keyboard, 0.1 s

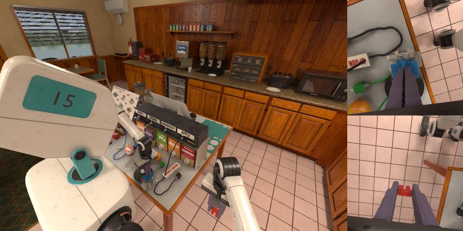R 168 623 295, 0 100 0, -77 0 64, 29. L -155 777 580, -3 100 2, -75 0 -66, 2. Base. Camera 900, 0 52 86, 100 -1 0

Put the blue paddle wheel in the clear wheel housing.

R> x29 L> f5 x2
